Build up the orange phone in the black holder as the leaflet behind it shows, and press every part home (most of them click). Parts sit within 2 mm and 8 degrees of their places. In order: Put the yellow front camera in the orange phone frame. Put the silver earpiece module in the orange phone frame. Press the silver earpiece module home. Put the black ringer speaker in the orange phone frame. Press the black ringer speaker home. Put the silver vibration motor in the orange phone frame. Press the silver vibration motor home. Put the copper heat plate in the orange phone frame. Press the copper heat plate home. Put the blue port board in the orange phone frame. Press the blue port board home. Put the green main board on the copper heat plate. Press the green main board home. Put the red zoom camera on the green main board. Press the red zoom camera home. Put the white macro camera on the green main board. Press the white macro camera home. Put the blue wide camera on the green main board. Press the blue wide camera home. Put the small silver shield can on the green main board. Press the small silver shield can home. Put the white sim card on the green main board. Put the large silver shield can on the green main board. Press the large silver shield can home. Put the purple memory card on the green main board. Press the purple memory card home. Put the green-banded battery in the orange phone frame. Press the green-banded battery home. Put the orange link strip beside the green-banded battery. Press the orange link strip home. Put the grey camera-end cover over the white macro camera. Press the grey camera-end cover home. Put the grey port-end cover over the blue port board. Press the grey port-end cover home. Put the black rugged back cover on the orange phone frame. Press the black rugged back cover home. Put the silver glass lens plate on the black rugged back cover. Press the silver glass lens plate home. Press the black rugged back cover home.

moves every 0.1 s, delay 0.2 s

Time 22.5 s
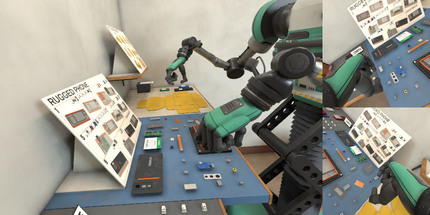C519 R519546460508599488413501451022t516521606i517573607m506544575r490540566l479539559e604537507 L534562343500599517600500497009t517471607i518438608m506457574r490460566l479461559e632544302

R498502483500483500500 L524531514500497500500t501491496i502508496m500500498r500499499l500500499
R498501489500489500500 L520525511500498500500t500499500i500501500m500499500r500499500l500500501
L516520508t500500499i500502499m500499500l500500501
R500500499500499500500 L511516506500499500500t500502502i499497502m500500501r500500501
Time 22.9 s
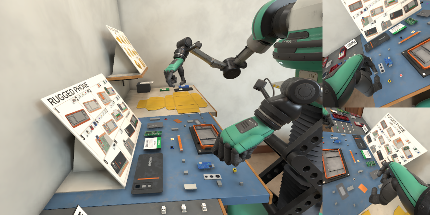C519 R518546454511599490426501433022t516521606i517573607m506544575r490540566l479539559e598536504 L543575349499599516600500502000t518465605i519443606m506456573r490460565l479461559e645545307

L507512504t500500501
L503507502
hold
Li500499500
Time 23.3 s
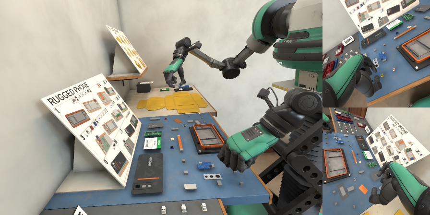C519 R518546454511599490427501432022t516521606i517573607m506544575r490540566l479539559e598536504 L547580351499599516600500503003t518466607i518440608m506456574r490460566l479461560e649545309

hold
L500500501
L499504503
L498508505
L498510506500501500500
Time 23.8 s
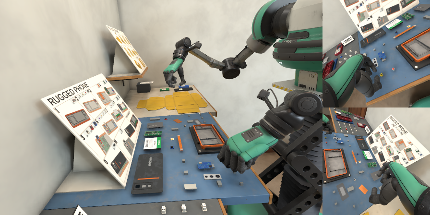C519 R518546454511599490427501432022t516521606i517573607m506544575r490540566l479539559e598536504 L547581351499599516600500503004t518466607i518439608m506456574r490460566l479461560e649545309

L499510505
L499508503500501501500
L500506501
hold
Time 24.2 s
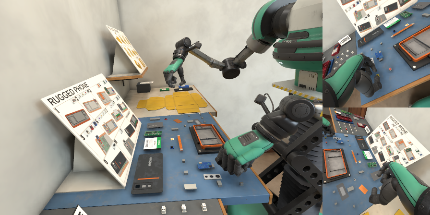C519 R518547454511599490427501432022t516521606i517573607m506544575r490540566l479539559e598536504 L546585353499599516600501502004t518466607i518439608m506456574r490460566l479461560e648546310

L500501500
hold
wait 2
L501500500499500499500
hold
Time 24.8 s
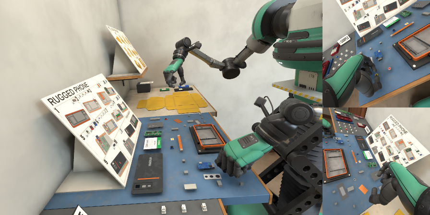C519 R518547454511599490426501432022t516521606i517573607m506544575r490540566l479539559e598536504 L546586353499599516600501501004t518466607i518439608m506456574r490460566l479461560e649546311

hold
hold
Lt500495500i501505500
hold
Li500505500
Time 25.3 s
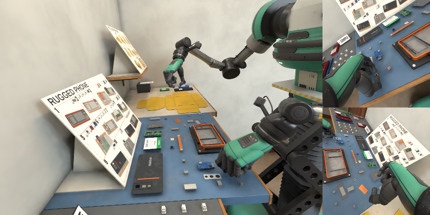C519 R518547454511599490426501432022t516521606i517573607m506544575r490540566l479539559e598536504 L546586353500599515600500501002t518465607i519440608m506456574r490460566l479461560e648546311

Li500505500
Lt500502499i500501499
Lt500500498i500503498m500500497r500500498l500500498
L500499500r500500497
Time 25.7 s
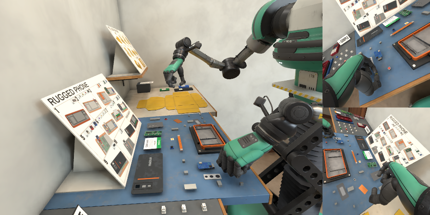C519 R518546454511599490426501432022t516521606i517573607m506544575r490540566l479539559e598536504 L546586353500599515600500501000t518463607i519445608m506457574r490460566l479461560e648546311

L500496500t500497499i500503499m500500497l501500497
L500493500m500500497r500500497
L500491500m500500497r500500497l501500498
L500490500m500500497r500500497l500500498
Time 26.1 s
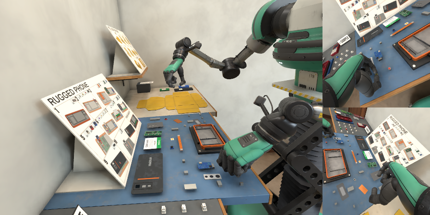C519 R518547454511599490427501432022t516521606i517573607m506544575r490540566l479539559e598536504 L546585353500599516600500501000t517464606i519445608m506456570r490460563l479461557e648546310

L500488500m500500497r500499498l500500498
L500490500l500499498
hold
L500498500r499499499
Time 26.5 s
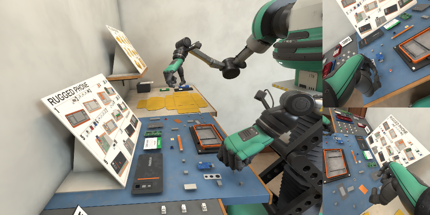C519 R518546454511599490427501432022t516521606i517573607m506544575r490540566l479539559e598536504 L546581353500599515600500501000t517464607i519445608m506456567r490459560l479460554e647546310

hold
hold
B503497500
B510490500
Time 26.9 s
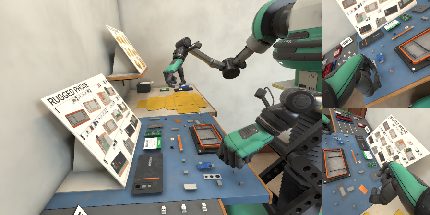C519 R518547454511599490427501432022t516521606i517573607m506544575r490540566l479539559e598536504 L546580353500599515600500501000t517464607i519445608m506456566r490459559l479459554e647546310

B518482501
R497502504 B521480501
B516485500
hold
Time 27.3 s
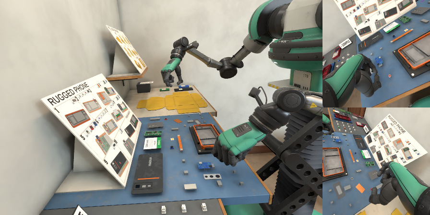C519 R512546459511599490427501432022t516521606i517573607m506544575r490540566l479539559e592536510 L540580359500599516600500502000t517464607i519445608m506456566r490459559l479459554e641546315

hold
L505499495
hold
hold
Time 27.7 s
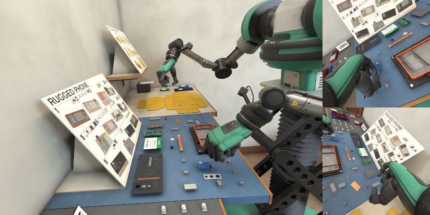C519 R511546460511599490427501432022t516521606i517573607m506544575r490540566l479539559e590536512 L539580360499599516600500501000t517464607i519445608m506456566r490459559l479459554e639546317

hold
hold
hold
L501495504
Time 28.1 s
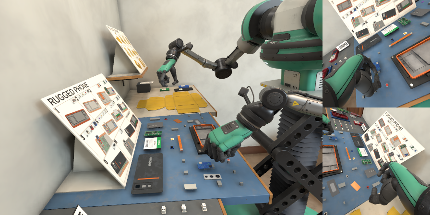C519 R510547462511599490427501432022t516521606i517573607m506544575r490540566l479539559e590536512 L538580361500599515600500501000t517464607i519445608m506456566r490459559l479459554e639546317

L499491512500499500500
L496493524500498500500
L495497533500497500500
L496501536501497500500
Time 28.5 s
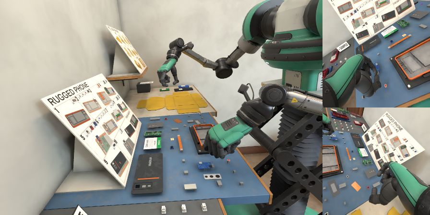C519 R510546461511599490427501432022t516521606i517573607m506544575r490540566l479539559e590536512 L538578365499599516600500503000t517464607i519445608m506456566r490459559l479459554e637549320

L497501535501498501500
L497502529500498501500
L498503523
L498505515500499500500
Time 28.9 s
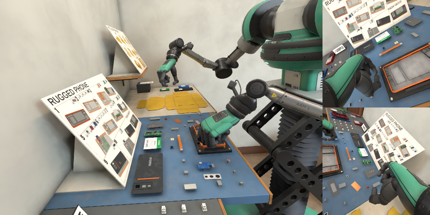C519 R510546461511599490427501432022t516521606i517573607m506544575r490540566l479539559e590536512 L536579379498599516600501506000t517464607i519445608m506456566r490459559l479459554e631555329

L499506509
L500505504
hold
hold
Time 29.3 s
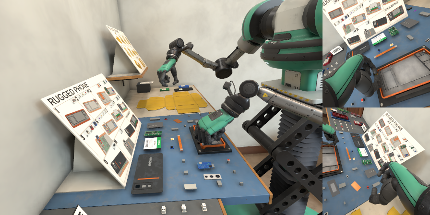C519 R510546461511599490427501432022t516521606i517573607m506544575r490540566l479539559e590536512 L535581383498599516600501507000t517464607i519445608m506456566r490459559l479459554e630556333

hold
L500503500
L499506501
L499507501
L500505501501501500500
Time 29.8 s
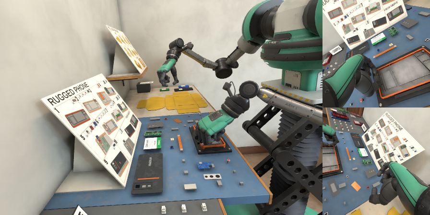C519 R510546461511599490427501432022t516521606i517573607m506544575r490540566l479539559e590536512 L535582383498599516600501507000t517464607i519445608m506456566r490459559l479459554e631556333

hold
hold
hold
Lt500498499i500502499
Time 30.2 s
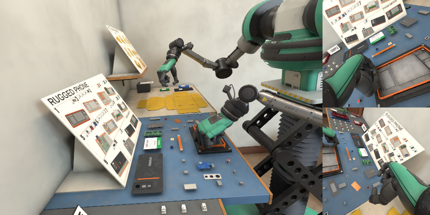C519 R510546461511599490427501432022t516521606i517573607m506544575r490540566l479539559e590536512 L535584384499599517600500506000t517464607i519445608m506456566r490459559l479459554e631556333

Lt500501500i500501500
Li500499500
Lt500502500i500498500
Lt500503500i499495500m500500501r500500501l500500501
Lt500502500i499495500m500500502r500500502l500500502
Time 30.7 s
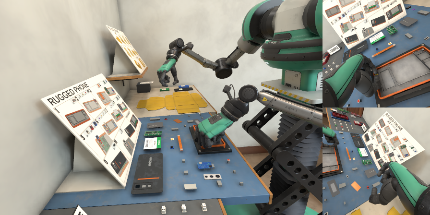C519 R510546461511599490427501432022t516521606i517573607m506544575r490540566l479539559e590536512 L535584384498599517600500506000t517465607i519445608m506456566r490459559l479459554e631556333

Lm500499504l500500503
Lm500499504r500500502l500500502
L500499500m500499503r500500502l500500502
L500497500m500500502r500500502
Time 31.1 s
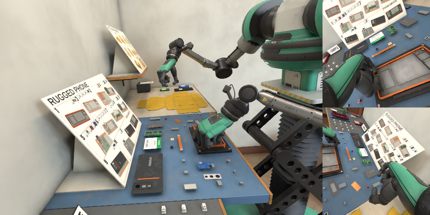C519 R510546461511599490427501432022t516521606i517573607m506544575r490540566l479539559e590536512 L535583384498599517600500506004t517467607i518440608m506456570r490459561l478460556e631556333

L500494500m500500502r500500502
L500492500r500500502l501500501
L500493500m500500502
Ll500501501
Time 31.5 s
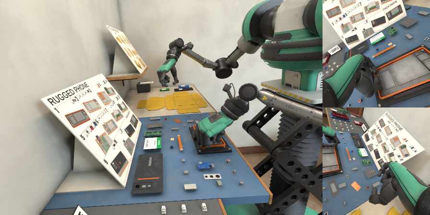C519 R510546461511599490427501432022t516521606i517573607m506544575r490540566l479539559e590536512 L535582384498599517600501506005t517467607i518439608m506456572r490459564l478460558e630556333

Lr500501501l500501501
Lm500501501
Lr500501501
L504499500498500498500t500506501i499494500
L510498501494500495500t500511500i499489499
L515498501491500493500t499515501i498484499
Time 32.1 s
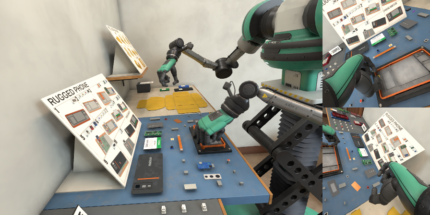C519 R510546461511599490427501432022t516521606i517573607m506544575r490540566l479539559e590536512 L535581384499599517600500506004t517467607i518439608m507457574r490460566l478461559e630556333

L516498501491501492500t498513504i498484505
L514499501492501492500t498511505
L511501501494501494500i499495504
L506503501496500496500
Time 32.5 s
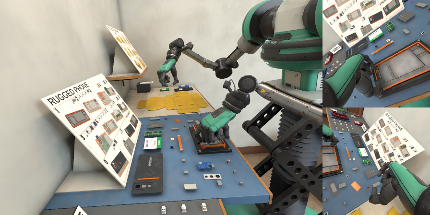C519 R510546461511599490427501432022t516521606i517573607m506544575r490540566l479539559e590536512 L541580384509599506599491506030t516483610i516421611m507457574r490460566l478461559e627557335

L503502500498500498500
L501500500499500499500
hold
hold
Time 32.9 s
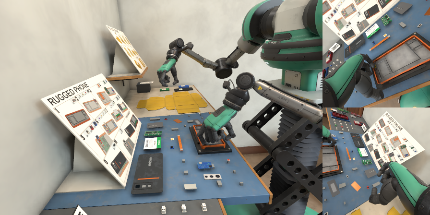C519 R510546461511599490427501432022t516521606i517573607m506544575r490540566l479539559e590536512 L544581384514599501599486507036t515488612i515418613m507457574r490460566l478461559e626557336

L500500500
L500502500
L500503500
L500503500
L500503500
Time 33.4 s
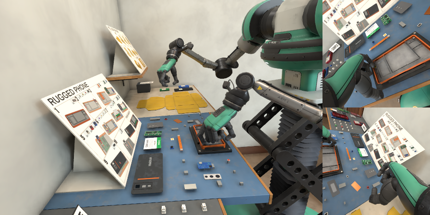C519 R510546461511599490427501432022t516521606i517573607m506544575r490540566l479539559e590536512 L544582384514599501599486506036t515488612i515418613m507457574r490460566l478461559e626557336

hold
hold
hold
L499494503500504499500t501494495i501505496
L498487507501508500500t502489495i502511496
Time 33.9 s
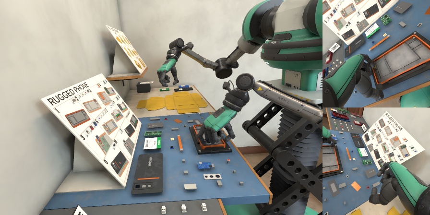C519 R510546461511599490427501432022t516521606i517573607m506544575r490540566l479539559e590536512 L543582384513599501599487507035t515488612i515419612m507457574r490460566l478461559e626557336

L494487514501513501500t502489495i502511496
L492492519502517501500t501491498i501509499
L490496522502519501500t501492499i501505500
L490498523503519501500t500494500i500505500
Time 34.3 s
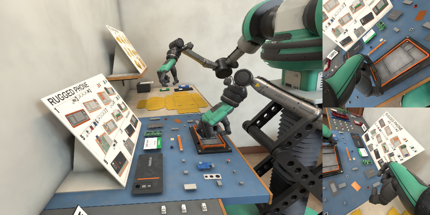C519 R510546461511599490427501432022t516521606i517573607m506544575r490540566l479539559e590536512 L541578389513599500599487490018t517476607i517431608m507457574r490460566l478461559e621558336

L491500523503519501500t499505500i500502499m500500499l501500500
L491500522503519501500t499504500i500502500m500499500
L491500522503519501500t500499500
L490499522503519501500t501497500m500500501
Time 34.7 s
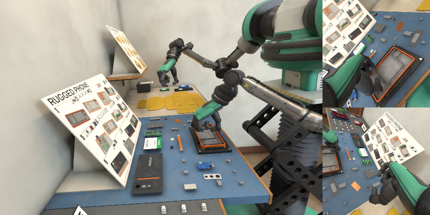C519 R510546461511599490427501432022t516521606i517573607m506544575r490540566l479539559e590536512 L537577398511599500592490463015t517476607i517435607m507457574r490460566l479461559e613558337

L490499522503519500500t501495500
L490500522503519500500t500499499i500503499m500500499
L490500523503519500500t500499500i500501500m499500500
L491500523503518500500t500499499i500502499m500500499
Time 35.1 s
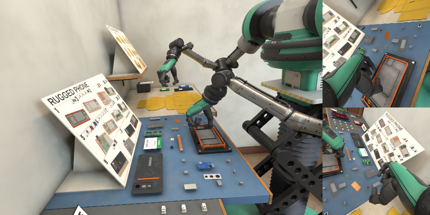C519 R510546461511599490427501432022t516521606i517573607m506544575r490540566l479539559e590536512 L533577407511599500579491439010t517471606i518436608m507457574r490460566l479461559e604557338

L490499522503518500500t500499500i500499500m500500501
L490500522503519500500
L490500523503519499500
L491500523503519499500e473490508
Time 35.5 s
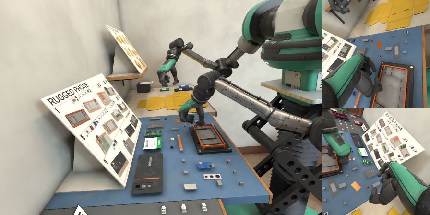C519 R510546461511599490427501432022t516521606i517573607m506544575r490540566l479539559e590536512 L528577416511599500560494420009t517470606i518436607m506457574r490460566l479461559e595555342

L491499523503519499500e469486505
L490500521503519499500e467483504
L490502521503519499500e468482508
L490503521503518499500e473484514
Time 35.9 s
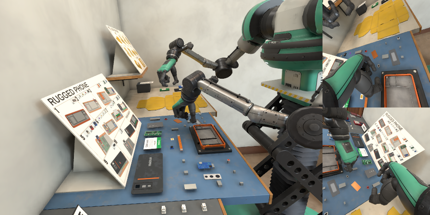C519 R510546461511599490427501432022t516521606i517573607m506544575r490540566l479539559e590536512 L524577426513599501536496407009t517470606i518436608m506456575r490460566l479461559e582550345

L491506520503518498500
L492509518502518498500
L495512511502516499500
L498513505502512499500
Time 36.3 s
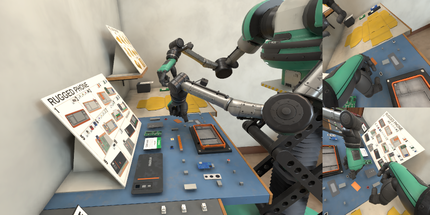C519 R510546461511599490427501432022t516521606i517573607m506544575r490540566l479539559e590536512 L520580434515599500510499401009t517470606i518436608m506456575r490460566l479461559e572544352

L500509500501507499500
hold
hold
hold
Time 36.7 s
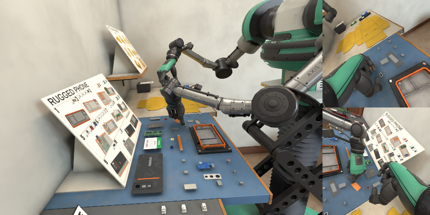C519 R510546461511599490427501432022t516521606i517573607m506544575r490540566l479539559e590536512 L519583435516599500498500400009t517470606i518436608m506456575r490460566l479461559e570542355

L503503500500499501500
L506507501
L507508501500499501500
L505507500
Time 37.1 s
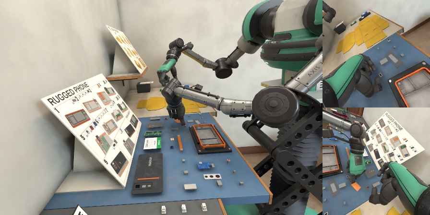C519 R510546461511599490427501432022t516521606i517573607m506544575r490540566l479539559e590536512 L521585435516599500499500400009t517470606i518436608m506456575r490460566l479461559e571543355

L502507500
L501506500
hold
hold
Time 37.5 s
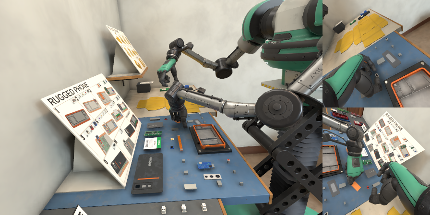C519 R510546461511599490427501432022t516521606i517573607m506544575r490540566l479539559e590536512 L522588435515599500500500400009t517470606i518436608m506456575r490460566l479461559e573544354

hold
L500500500
L500501500
hold
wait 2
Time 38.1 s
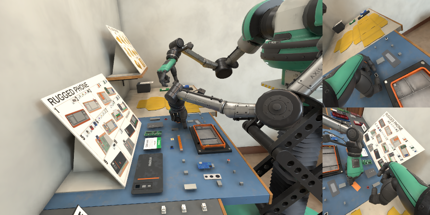C519 R510546461511599490427501432022t516521606i517573607m506544575r490540566l479539559e590536512 L522588435515599500500500400009t517470606i518436608m506456575r490460566l479461559e573544355

hold
Lt500497500i500502500
Lt500495500i500505500
hold
Li500505500
Li500505500
Lt500503500i500501500
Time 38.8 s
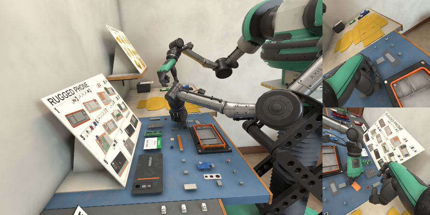C519 R510546461511599490427501432022t516521606i517573607m506544575r490540566l479539559e590536512 L522588435515599500500500400003t517466606i518440608m506456575r490460566l479461559e573544355

Lt501500498i501502498m500500498r500500499l500500499
Lt501498498m500500497r500500497l500500497
Lt500497499i500503499m500500497
L501497499m500500497r500500497
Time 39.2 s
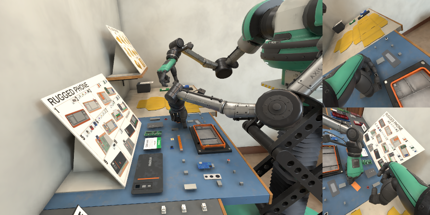C519 R510546461511599490427501432022t516521606i517573607m506544575r490540566l479539559e590536512 L522588435515599500500500400003t518467606i519443607m506456574r490460565l479461559e573544355

L501494499m500500497r500500497l501499498
L500492500t500497499i501504498m500500497l501499498
L500491500m500500497r500499498l500499498
L500489500m500500497
